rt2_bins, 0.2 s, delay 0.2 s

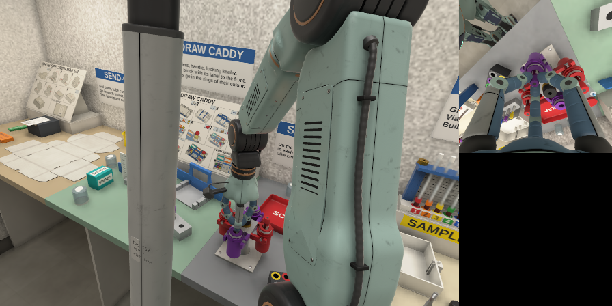R 271 228 1008, -1 -1 -100, 91 41 -2, 10, tips 0 -14 147, 11 5 146, -11 6 146. Base. Camera -225 36 1474, 81 38 -44, 46 -88 8

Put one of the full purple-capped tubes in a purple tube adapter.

0 128 128 128 128 128 128 227 128 123 129 132 131 129 124 131 129 128 128 128
